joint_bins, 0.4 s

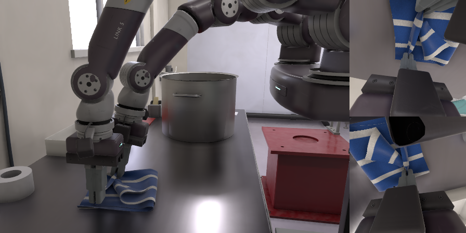R joints -40 68 14 50 0 33 -55, 515 191 25, 19 16 -97, 98 7 21, 4. L joints 14 67 -11 96 0 25 -99, 512 304 26, 4 1 -100, -99 -9 -4, 2. Torso joints 831. Base. Camera 268 770 315, 18 -95 -25, -98 -19 -1

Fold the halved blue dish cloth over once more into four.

129 131 125 124 128 131 127 45 128 129 128 126 128 129 128 39 128 128 128 128
